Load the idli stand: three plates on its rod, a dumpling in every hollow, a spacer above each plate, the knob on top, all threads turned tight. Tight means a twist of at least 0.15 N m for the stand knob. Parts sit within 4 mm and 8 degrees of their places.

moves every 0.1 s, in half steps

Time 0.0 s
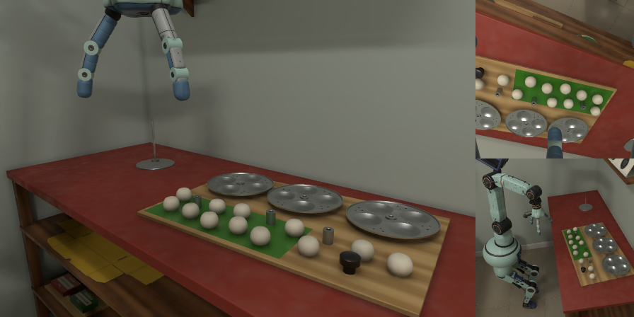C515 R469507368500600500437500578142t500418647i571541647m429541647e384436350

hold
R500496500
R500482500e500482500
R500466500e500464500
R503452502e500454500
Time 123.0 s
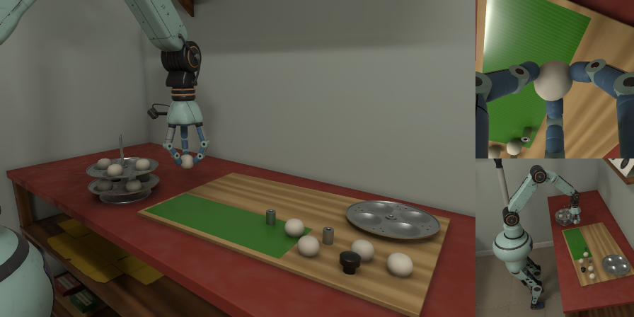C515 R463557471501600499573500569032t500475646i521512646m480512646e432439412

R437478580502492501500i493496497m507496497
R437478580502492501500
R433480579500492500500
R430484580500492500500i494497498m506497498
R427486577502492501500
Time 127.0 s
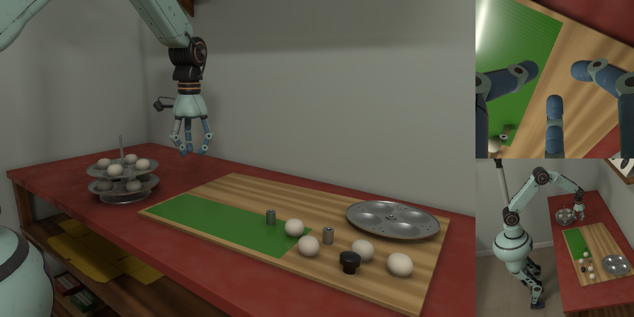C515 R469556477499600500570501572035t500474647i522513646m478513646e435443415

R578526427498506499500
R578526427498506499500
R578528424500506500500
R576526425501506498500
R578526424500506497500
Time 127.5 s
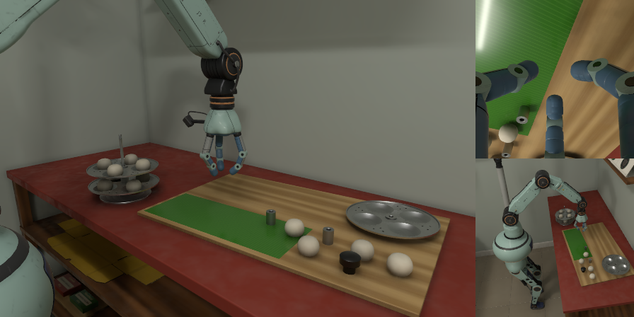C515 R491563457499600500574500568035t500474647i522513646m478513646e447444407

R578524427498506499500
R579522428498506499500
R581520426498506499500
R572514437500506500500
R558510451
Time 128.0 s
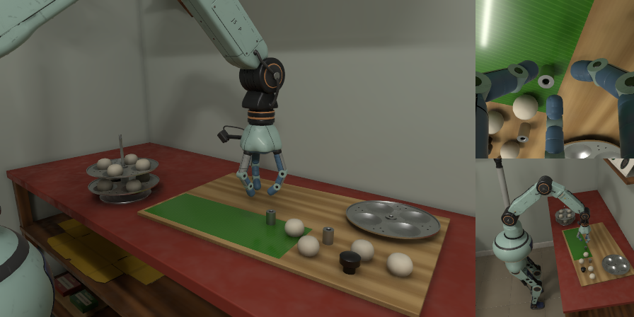C515 R512569438499600500577501563035t500474647i522513646m478513646e460449400

R533504472
hold
hold
R499500502
R500504500
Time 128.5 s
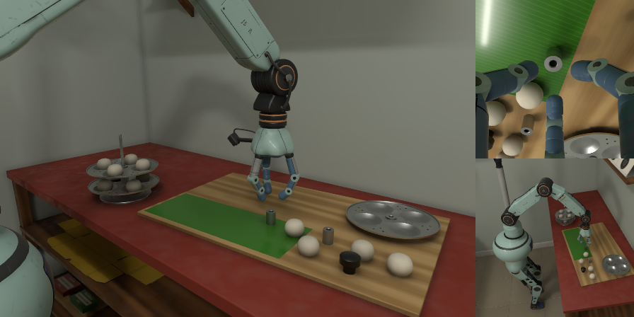C515 R517569434499600500578500563035t500474647i522513646m478513646e462450398

R500518500498494499500
R501534498498488499500
R500544500501488498500
R498548499t500501500
R498540499500498500500t500505498i495497498m505497498
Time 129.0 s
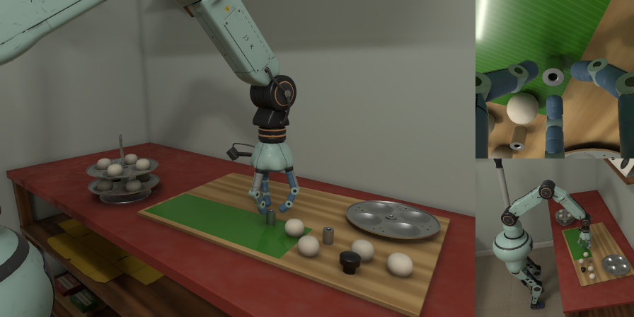C515 R517578434500600500573500568035t500474647i522513646m478513646e464455400

R500530500t500503500i498499500m502499500
R500514500t500505499i493496498m507496498
Rt500500501i500500501m500500501
R500500500t500504498i495497498m505497498
Rt500503500i498499501m502499501
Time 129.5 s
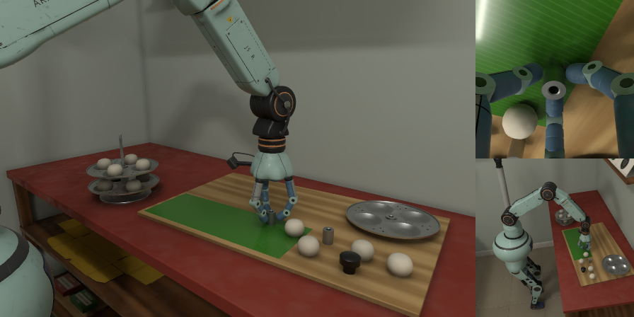C515 R517582434500600500573500569026t500479646i518510646m482510646e466458401

Rt500503501
Ri499499502m501499502
Rt500503501i497498501m503498501
Rt500505500i496498500m504498500
Rt500501500i495497500m501500500
Rt500506497i493496496m508496496
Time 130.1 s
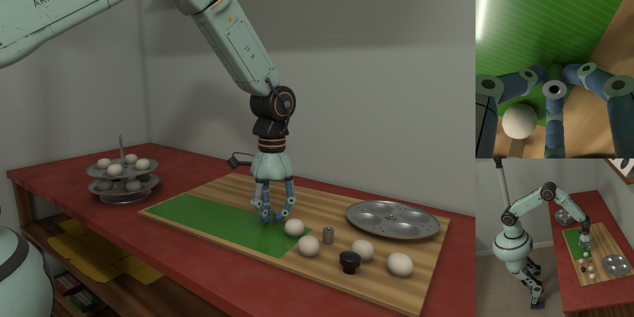C515 R517582434500600500573500569019t500482648i515509648m485509647e466458401

Rt500511494i486492492m515491492
R499498502t500512494m515491491
R488480506
R472462516
R445454530
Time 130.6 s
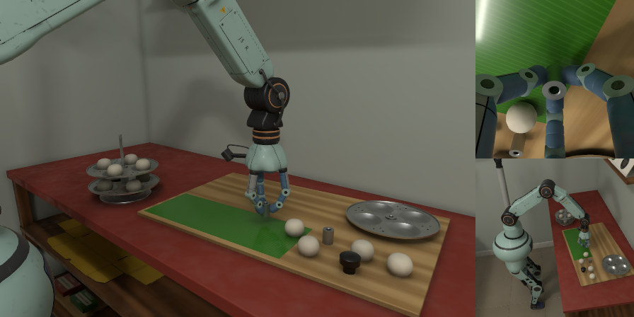C515 R512577436500600500573500568016t500484646i514508647m486508647e463454401

R422456542i487492492
R412456547
R410458548t500513494i485491491m516490491
R410458548t500514493i483490489m518489489
R410460548t500515492i482490489
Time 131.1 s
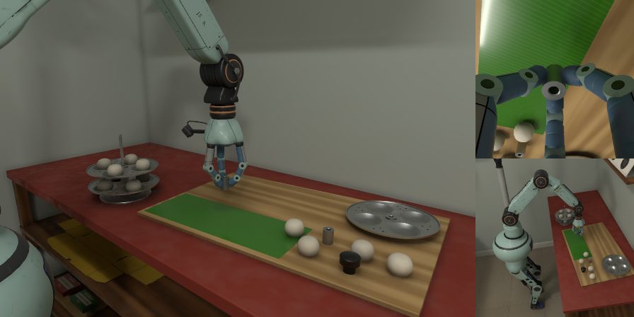C515 R488565449501600500573500569016t500484646i513508646m486508646e447442404

R408460549m518488488
R408462549
R411462549
R411462552
R412462554
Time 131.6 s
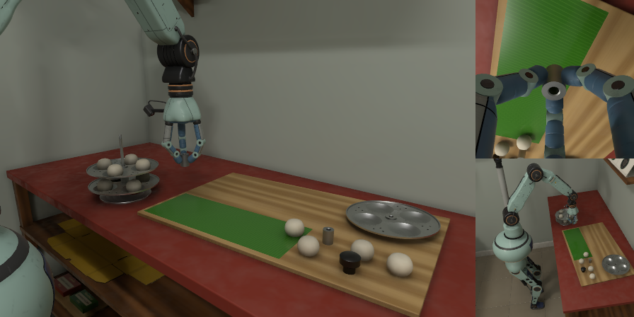C515 R462554462501600500573500569016t500484646i513508646m486508646e432434406

R413462553
R412460554
R412462554
R412462554500500500500
R410462553
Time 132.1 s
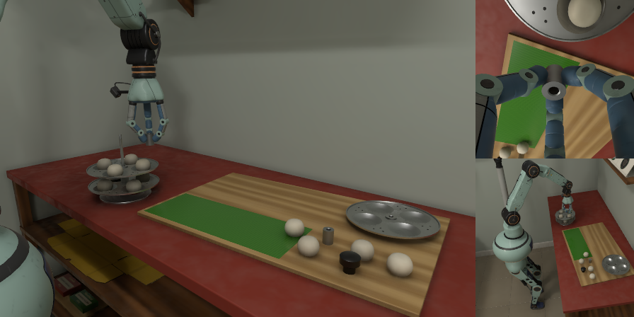C515 R437544477501600500573499569016t500484646i513508646m486508646e420431408

R412462554
R413466553
R424474546
R438480538
R465490521
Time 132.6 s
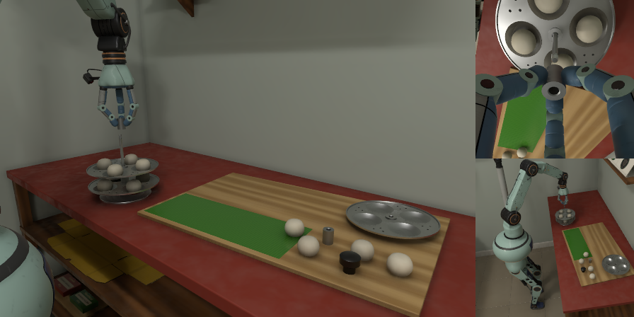C515 R417536488501600499573500569016t500484646i513508646m486508646e410432412

R489498507
hold
hold
R500512497
R500524497498500499500
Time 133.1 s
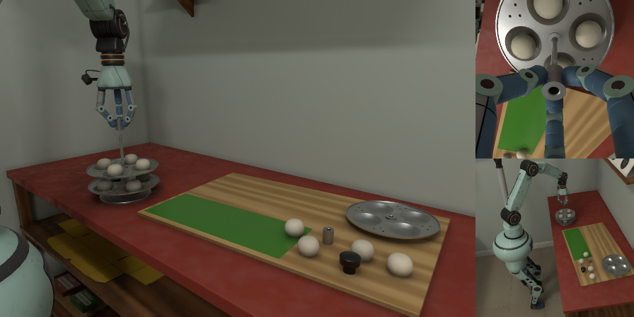C515 R416538488501600499573500569016t500484646i513508646m486508646e410432413

R500526500
R500522500
R500512500
hold
R500500500
Ri483489489
R500504500
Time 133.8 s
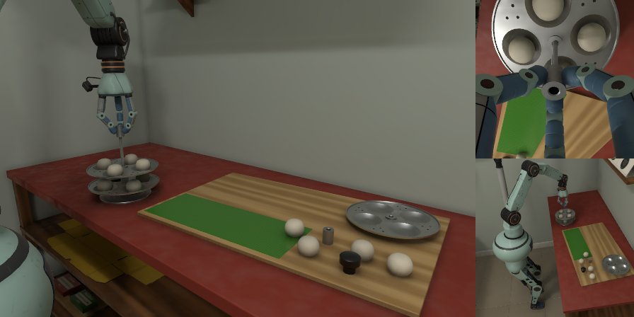C515 R416542488501600499573500569016t500484646i513508646m486508646e410434415

R500522500
R500542500
R500554500
R500558500
R500556500
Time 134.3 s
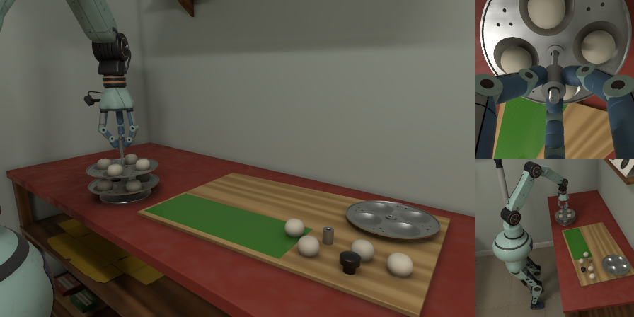C515 R416553488501600499573500568016t500484646i513508646m486508646e411438419

R501554498
R501544498
R500530500t500511495i487492493m514491492
R498516499t500504499i495497498m505497498
Rt500499500i501501500m499501500
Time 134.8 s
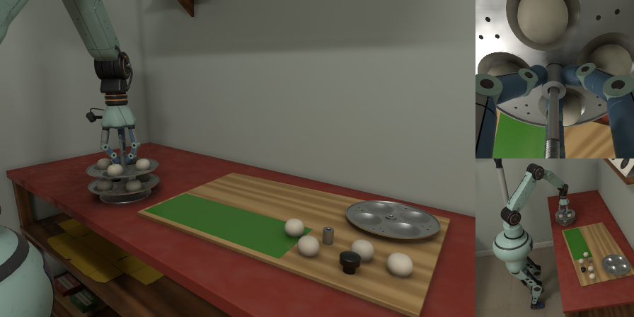C515 R416563488501600499573500568017t500483647i514508646m486508646e411443424

Rt500497500i503502500m497502500
Rt500495500i504502500m496502500
Rt500494500i505503500m495502500
Rt500496500
Rt500499500m498501500
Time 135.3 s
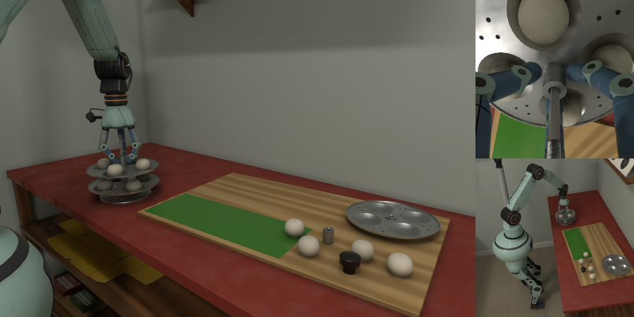C515 R416563488501600499573500568029t500477647i519511647m481511647e411443424

R500496500t500498500i503502500m498502500
R502472501i502501500
R502446501
R500428500
R498422499
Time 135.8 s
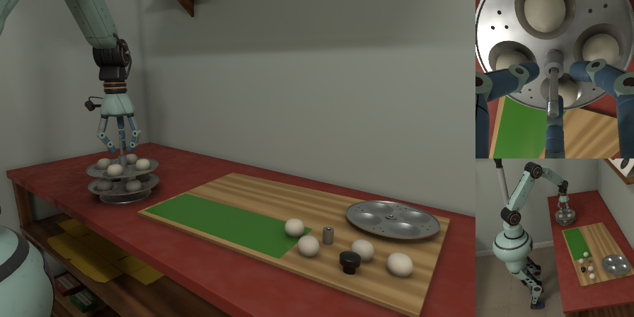C515 R416553488501600499573500569034t500475647i521512647m479513647e411438419

R500428500
R502442501
R502468501
R500490500
hold
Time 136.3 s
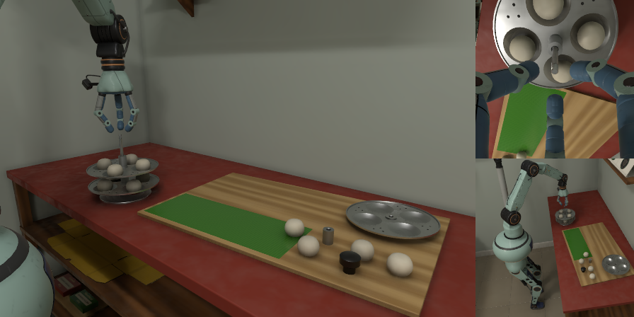C515 R416540488501600499573500569034t500475647i521512647m479513647e410433414

hold
R500500500t500497501i503501501m497501501
Rt500484504i514508504m486508504
Rt500465505i532518505m468518505
Rt500455501i542525500m457525500
Rt500460497i537522496m462522496
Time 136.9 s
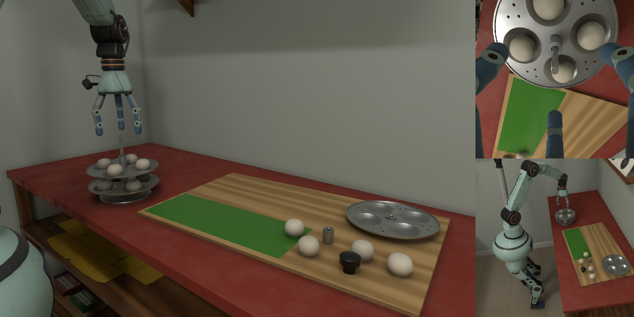C515 R416540488501600499573500569111t500436651i555532651m445532652e410434414

Rt500475494m477513494
Rt500486496
Rt500494498
hold
Rt500501500
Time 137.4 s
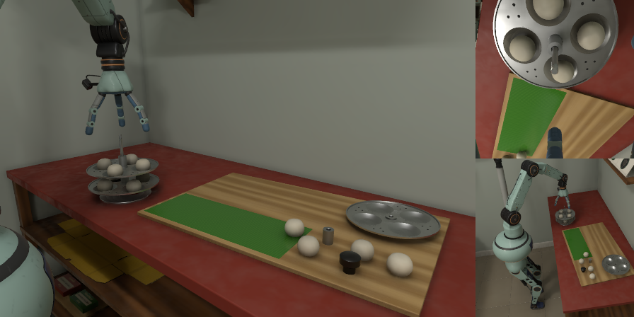C515 R416540488501600499573500569142t500417646i570541647m429541647e410434414

R517504495500504500500t500514500i490494500m510494500
R547510487500510500500t500513500
R576514479500518500500t500511500i491494500m510494500
R596518475501524498500t500507499i492495499m509495499
R604522474501526498500t500506500i491495500m510494500
